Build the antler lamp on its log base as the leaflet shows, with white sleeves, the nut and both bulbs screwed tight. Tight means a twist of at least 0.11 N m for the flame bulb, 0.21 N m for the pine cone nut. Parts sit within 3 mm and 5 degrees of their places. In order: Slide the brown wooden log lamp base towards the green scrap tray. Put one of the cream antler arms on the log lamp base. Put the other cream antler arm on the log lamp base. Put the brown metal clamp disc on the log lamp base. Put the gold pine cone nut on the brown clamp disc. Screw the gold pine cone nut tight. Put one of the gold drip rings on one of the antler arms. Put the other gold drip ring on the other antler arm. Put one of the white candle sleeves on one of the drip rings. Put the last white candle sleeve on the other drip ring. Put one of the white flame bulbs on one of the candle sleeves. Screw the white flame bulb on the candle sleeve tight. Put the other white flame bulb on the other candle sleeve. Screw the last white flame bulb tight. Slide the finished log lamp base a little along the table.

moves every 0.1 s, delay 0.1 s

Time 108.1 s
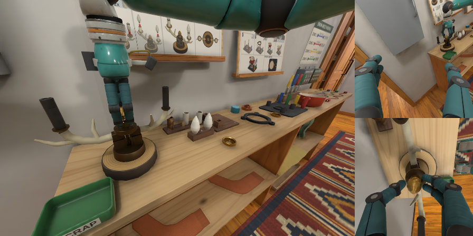C525 R470530314495599509548510413034t500474646i512525647m488526647e548478315 L399481184495520598591541497126t500575645i512426647m488426647e427538136 E471525

R499500500503447496500
R500500500502447496500
R500500499502447495500
R500500499503448495500
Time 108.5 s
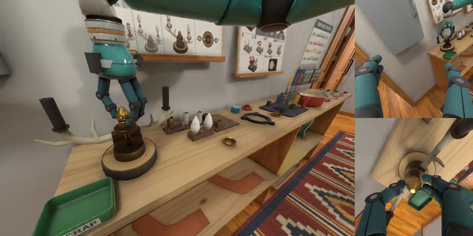C525 R470530313495599509596507473034t500474646i512525647m488526647e548475315 L399481184495520598591541497126t500575645i512426647m488426647e427538136 E471525

R500500500503447495500
R500500500503447496500
R500500500503448496500
R501500499503448495500
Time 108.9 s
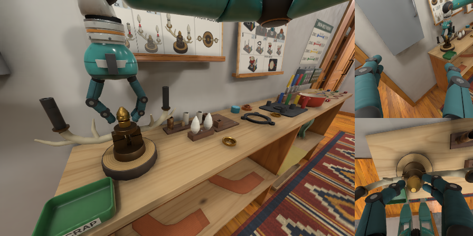C525 R470530313495599509582499558034t500474646i512525647m488526647e548473315 L399481184495520598591541497126t500575645i512426647m488426647e427538136 E471525

R501500499503447495500
R500500500503447496500
R500500500502447496500
R501500500502448495500
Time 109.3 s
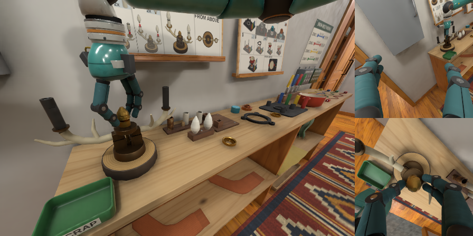C525 R470530313495599509526493596034t500474646i512525647m488526647e548472315 L399481184495520598591541497126t500575645i512426647m488426647e427538136 E471525

R501500500503448495500
R500500500503447495500
R500500500503447495500
R501500500503447496500
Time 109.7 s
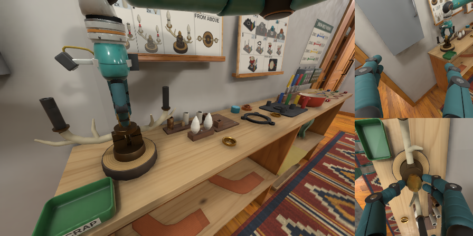C525 R471530313495599509442490580034t500474646i512525647m488526647e548470315 L399481184495520598591541497126t500575645i512426647m488426647e427538136 E471525

R501500500503447496500
R500500500503448495500
R500500501502451495500
R500500501501469497500
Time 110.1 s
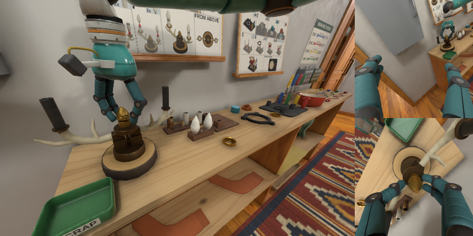C525 R471530313495599509403493525034t500474646i512525647m488526647e548469315 L399481184495520598591541497126t500575645i512426647m488426647e427538136 E471525

hold
R500500500
hold
Rt500504500i500495500m500495500
R500500499500501500500t500505500i500494500m500494500
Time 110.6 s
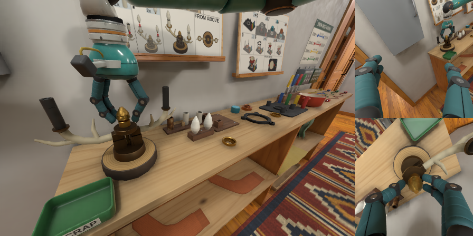C525 R471530313495599509400495507034t500474646i512525647m488526647e548469315 L399481184495520598591541497126t500575645i512426647m488426647e427538136 E471525

R500500499500503500500t500505500i500494500m500494500
R500500499500507501500t500505500i500498500m500494500
R500500499499514501500t500505500i500499499m500499499
R500500500498530503500t500503499i500496499m500497499
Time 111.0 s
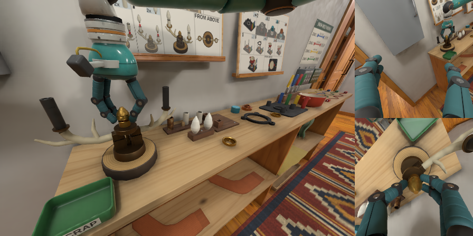C525 R471530313495599509402494519025t500479646i512521647m488521648e548469315 L399481184495520598591541497126t500575645i512426647m488426647e427538136 E471525

R500500500498545504500t500505498i500493498m500494498
R500500499498552505500t500508496i500490497m500490497
R500500499497553505500t500508497i500491497m500491497
R500500500497554505500
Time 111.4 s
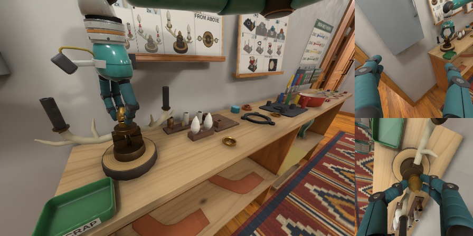C525 R471530313495599509431490572023t500480645i512520647m488521647e548470315 L399481184495520598591541497126t500575645i512426647m488426647e427538136 E471525

R500500500497554505500
R500499500497554505500m500493498
R500499500497554505500
R500500500497554505500
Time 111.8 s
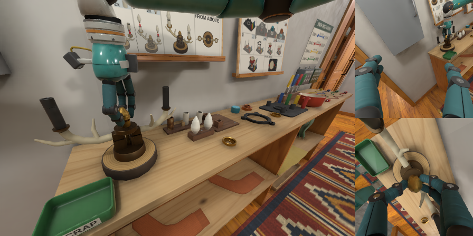C525 R470530313495599509505491599023t500480645i512520647m488520646e548472315 L399481184495520598591541497126t500575645i512426647m488426647e427538136 E471525

R500500500497554505500
R501499500497554505500
R501499500497554505500
R501499500497554505500
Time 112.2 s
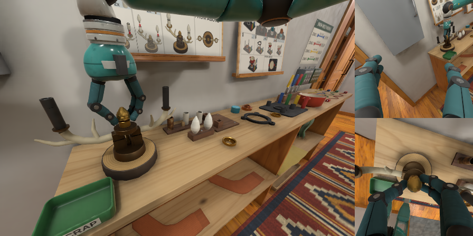C525 R470530313495599509575498566023t500479646i512519647m488519646e548473315 L399481184495520598591541497126t500575645i512426647m488426647e427538136 E471525

R501499500497554505500
R500499500497554505500
R500499500497553505500i500495498m500496499
R501499500497554505500
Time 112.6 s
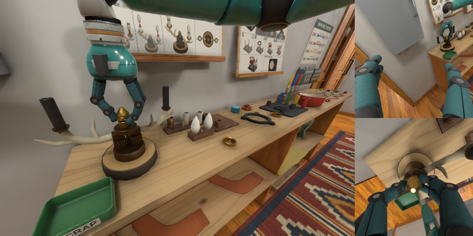C525 R470531313495599509599506491023t500478646i512518646m488518646e547475315 L399481184495520598591541497126t500575645i512426647m488426647e427538136 E471525

R501499500497554505500t500510496i500495499
R501499500497554505500
R501499500497554505500
R501499500497554505500
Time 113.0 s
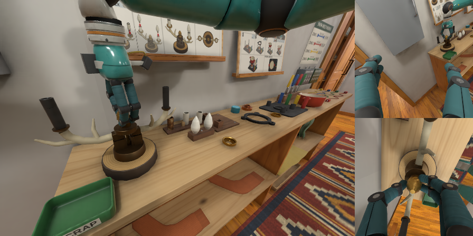C525 R470531313495599509554511417022t500479645i512518646m488518646e548478315 L399481184495520598591541497126t500575645i512426647m488426647e427538136 E471525

R501499500497554504500
R502499500497554504500
R502498500497554505500
R502498499497554505500
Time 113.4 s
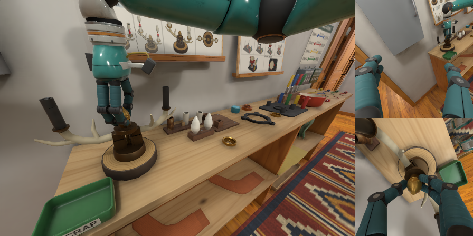C525 R470531313495599509487508401022t500479645i512518646m488519647e547480314 L399481184495520598591541497126t500575645i512426647m488426647e427538136 E471525

R501499499497553505500
R501499499497553505500
R501498499498551504500
R501498499499532503500m500493498
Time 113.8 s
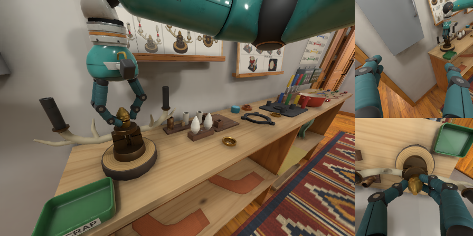C525 R471531313495599509415501447022t500480645i512519647m488521647e547484314 L399481184495520598591541497126t500575645i512426647m488426647e427538136 E471525

R500499499499512501500
hold
hold
R500498499500499501500t500506498i500496498m500494498
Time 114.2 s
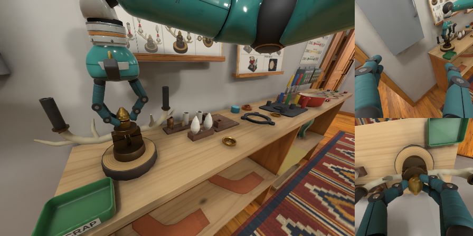C525 R471531313495600509410500457022t500481644i512519647m488520647e547484314 L399481184495520598591541497126t500575645i512426647m488426647e427538136 E471525

R500498499500498500500t500502500i500498500m500498500
R500498499501495500500t500499500i500501500m500501500
R500498499501492500500t500498500i500502500m500502500
R500498500501487499500t500497500i500503500m500503500
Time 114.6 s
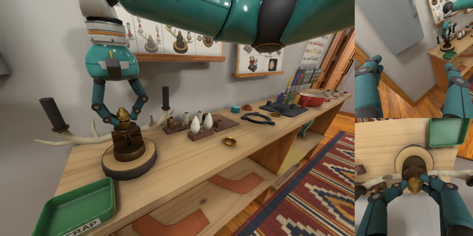C525 R471531313495599509412500452025t500479645i512520647m488522648e547484314 L399481184495520598591541497126t500575645i512426647m488426647e427538136 E471525

R500497500501481498500t500497500i500504500m500504500
R500498500501467497500
R500499500502455496500i500504500
R500500500503449496500t500499500i500502499m500501499
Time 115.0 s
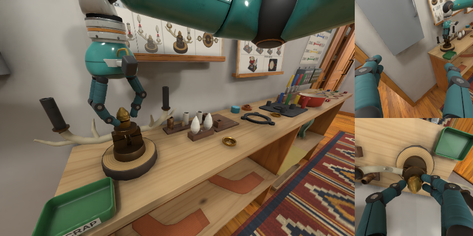C525 R471530313495599509437504422032t500476645i512524647m488525648e547482314 L399481184495520598591541497126t500575645i512426647m488426647e427538136 E471525

R500500500503447495500t500499500m500500499
R499500500503447495500t500499500
R499499500503447496500t500499500
R500499500503447496500
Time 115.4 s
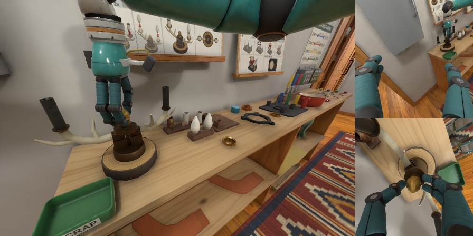C525 R470530313495599509520510403034t500474645i512525646m488525647e548479315 L399481184495520598591541497126t500575645i512426647m488426647e427538136 E471525

R500500500503447495500
R499500499503448495500
R499500499503447495500
R500500500503447495500
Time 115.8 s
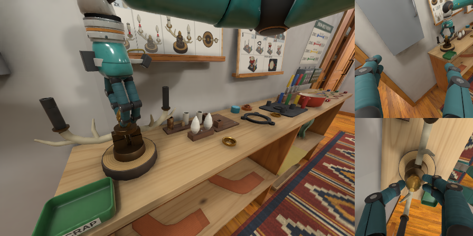C525 R470530313495599509578510439034t500474645i512525646m488525647e547477315 L399481184495520598591541497126t500575645i512426647m488426647e427538136 E471525

R500500500503448496500
R500499499502448496500
R500500499503448495500
R500500500503447495500
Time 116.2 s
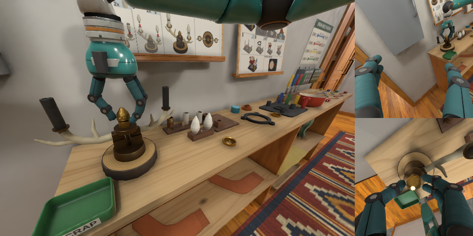C525 R470530312495599509599504512034t500474645i512525646m488525647e548475315 L399481184495520598591541497126t500575645i512426647m488426647e427538136 E471525

R500500500503447495500
R500500500503448496500
R501500499502447496500
R501500500502447495500
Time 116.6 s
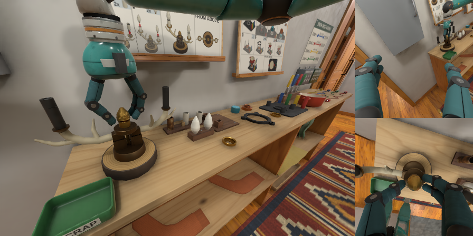C525 R470530312495599509553495585034t500474645i512525646m488525647e548473315 L399481184495520598591541497126t500575645i512426647m488426647e427538136 E471525

R500500500503447495500
R500499500503447496500
R501499500503447496500
R501500500503447495500
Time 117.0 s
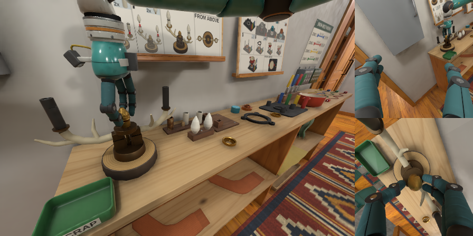C525 R471530312495599509487491599034t500474645i512525646m488525647e548471315 L399481184495520598591541497126t500575645i512426647m488426647e427538136 E471525

R500501500503447495500
R500500500503448495500
R501500500503448495500
R500500500503447495500
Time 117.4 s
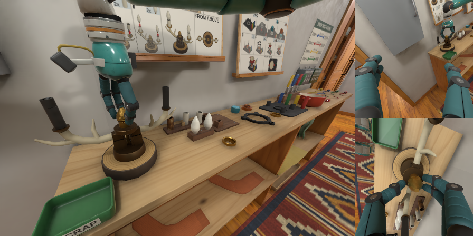C525 R471530312495599509421491560034t500474645i512525646m488525647e548470315 L399481184495520598591541497126t500575645i512426647m488426647e427538136 E471525

R500500501502451496500
R500499501501469498500
hold
hold
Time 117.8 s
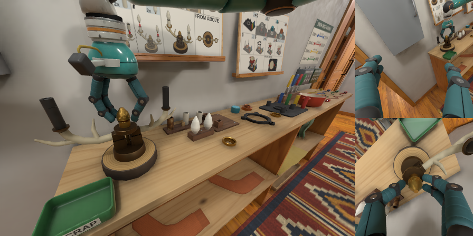C525 R471530313495599509400494507034t500474645i512525646m488525647e548469315 L399481184495520598591541497126t500575645i512426647m488426647e427538136 E471525

R500500500500500500500
hold
Rt500504500i500496500m500496500
R500500500500501500500m500495500
R500500500500503500500t500504500i500496500m500495500
R500500500500507500500t500504500i500496500m500495500
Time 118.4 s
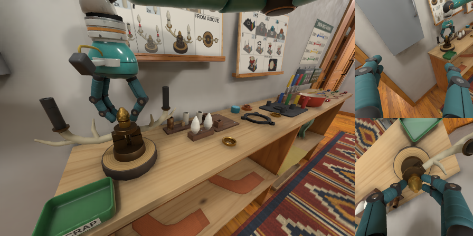C525 R471530313495599509401494509027t500478645i512522646m488522647e548469315 L399481184495520598591541497126t500575645i512426647m488426647e427538136 E471525

R500500500499514501500t500504500i500496500m500500499
R500500500498529503500t500499500i500499500
R500501500498543504500t500502499i500499500m500496499
R500501500498550504500t500506498i500497499m500492499
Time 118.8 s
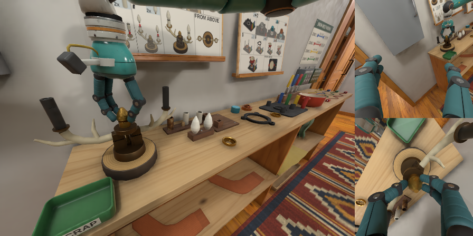C525 R471530313495599509412491547026t500479645i512521647m488522646e548470315 L399481184495520598591541497126t500575645i512426647m488426647e427538136 E471525

R500500499497552504500t500507498i500495499m500493499
R500500499497552505500t500505499m500495499
R500500500497552505500
R500500500497552504500i500496498
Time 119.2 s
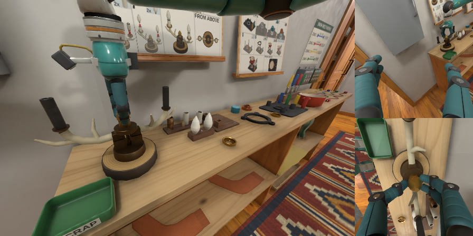C525 R471530312495599509462489592023t500480645i512520647m488521647e548471315 L399481184495520598591541497126t500575645i512426647m488426647e427538136 E471525

R500500500497551504500t500505498i500495498m500495498
R500500500497551505500t500506498m500494498
R500500500497551505500t500507497i500494498
R500500500497552504500t500508497
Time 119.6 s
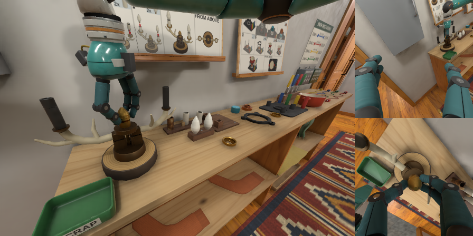C525 R470530313495599509537494593023t500479645i512520646m488520646e548472315 L399481184495520598591541497126t500575645i512426647m488426647e427538136 E471525

R500500500497552504500
R501500500498552505500
R501500500498552505500
R501500500497552505500
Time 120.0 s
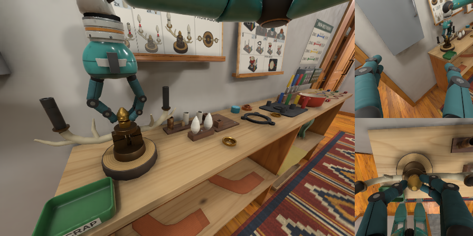C525 R470530313495599509595502532023t500479645i512519646m488519646e548474315 L399481184495520598591541497126t500575645i512426647m488426647e427538136 E471525

R500500500497552505500
R500500500497552504500i500497499
R501501500497552504500
R501501500497551505500
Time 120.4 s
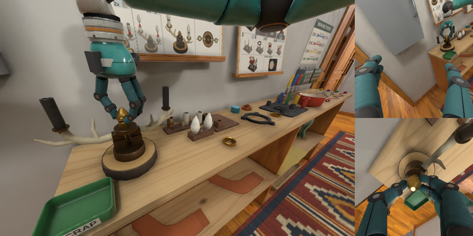C525 R470530313495599509590508456022t500479645i512518645m488519646e547476315 L399481184495520598591541497126t500575645i512426647m488426647e427538136 E471525

R501501500497552505500
R501500500498552505500
R501500500498552504500
R501501500497551505500
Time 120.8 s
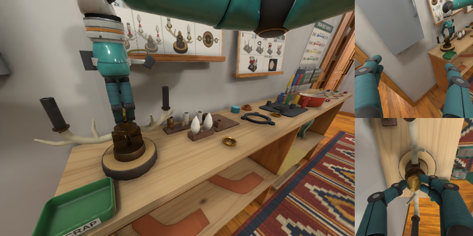C525 R470530313495599509542510410023t500479645i512518645m488518646e547478315 L399481184495520598591541497126t500575645i512426647m488426647e427538136 E471525

R501501500497552505500
R502501500497552504500
R502501500498552504500
R502501500498552504500
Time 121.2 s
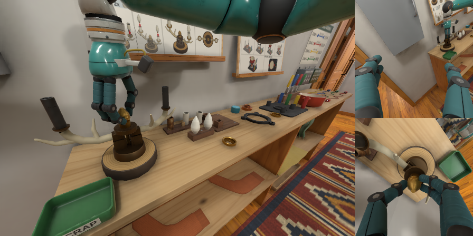C525 R470530313495599509458506409023t500479645i512519645m488519646e547481314 L399481184495520598591541497126t500575645i512426647m488426647e427538136 E471525

R502501499497550505500
R501501499498537503500
R501501499499522502500
R501501499499515501500
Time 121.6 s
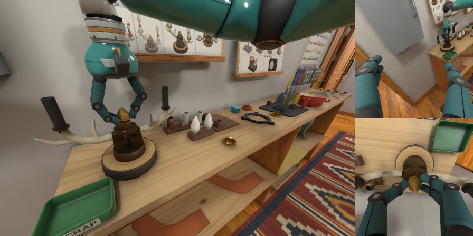C525 R471530313495599509418501443022t500480645i512519646m488520646e547483314 L399481184495520598591541497126t500575645i512426647m488426647e427538136 E471525

R501501499499513501500
R500501499500508501500
hold
R500501499500500500500
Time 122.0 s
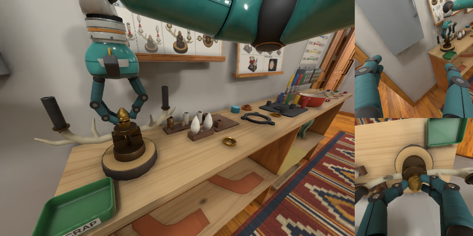C525 R471530313495599509410499456022t500480644i512520646m488520646e547484314 L399481184495520598591541497126t500575645i512426647m488426647e427538136 E471525

Rm500493498
Rt500505499i500497500m500494499
Rt500502500i500499500m500498500
R500501499500498500500t500499500i500501500m500501500
R500501499500495500500t500498500i500502500m500502500
R500501500500491499500t500497500i500504500m500504500
R500501500501487499500i500503500
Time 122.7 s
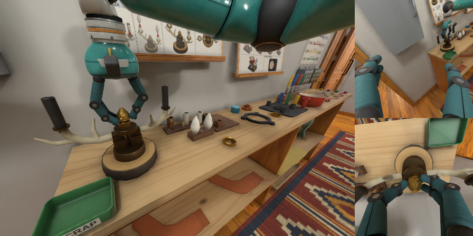C525 R471530313495599509412500452026t500478645i512521646m488522647e547484314 L399481184495520598591541497126t500575645i512426647m488426647e427538136 E471525

R500501500501481498500i500501500
R500501500502469497500t500498500i500501500
R499501500502459497500t500498500
R499500500502454496500t500498500i500501500
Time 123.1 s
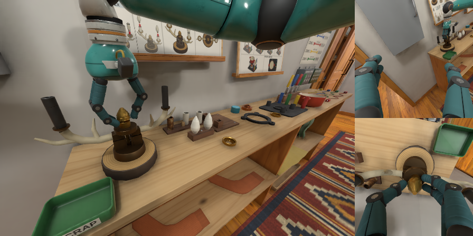C525 R471530313495599509429503429031t500476645i512523646m488525647e547483314 L399481184495520598591541497126t500575645i512426647m488426647e427538136 E471525

R500500501503453496500t500498500
R499499500503452496500i500501500
R500500500502453496500
R500500500502453496500
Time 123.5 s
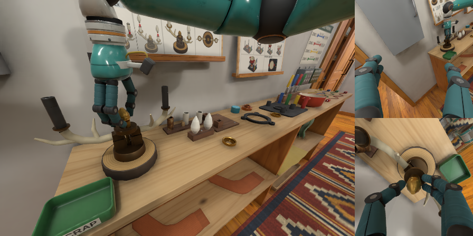C525 R470531313495599509492509401033t500474645i512524646m488525647e547480315 L399481184495520598591541497126t500575645i512426647m488426647e427538136 E471525

R499500500503452496500
R499500500503453496500
R500500500502456496500
R500500500501472498500
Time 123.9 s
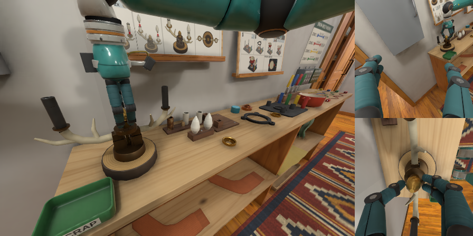C525 R470531313495599509559510420034t500474645i512525646m488525647e547478315 L399481184495520598591541497126t500575645i512426647m488426647e427538136 E471525

R500500500501490499500
hold
R499500499500500500500
hold
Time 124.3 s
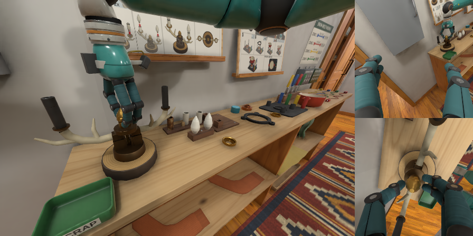C525 R470530313495599509577510437034t500474645i512525646m488525647e547477315 L399481184495520598591541497126t500575645i512426647m488426647e427538136 E471525

R500500500
R500500501t500504500i500496500m500494499
R500500502500502500500
R499500502500505501500m500494500
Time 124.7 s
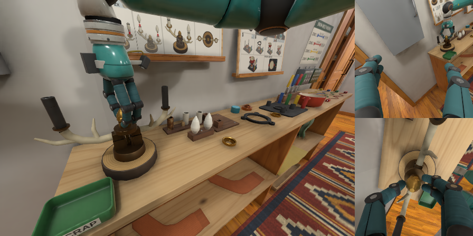C525 R470530313495599509577509436030t500475645i512523646m488522647e547477315 L399481184495520598591541497126t500575645i512426647m488426647e427538136 E471525

R500500501500509501500t500499500i500496500m500495500
R500500500499514501500i500496500m500501500
R500500500499518501500m500500499
R500500501499520502500t500501500i500501500m500497499
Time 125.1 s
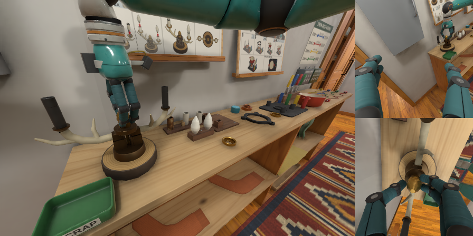C525 R470530313495599509565510425028t500475645i512520646m488521647e547477315 L399481184495520598591541497126t500575645i512426647m488426647e427538136 E471525

R500500500499521502500t500505499i500498499m500494499
R500500500499521502500t500508498i500496498m500492498
R500500500499521502500t500508498i500494499m500491498
R500500501499521502500t500506498i500496499m500493498
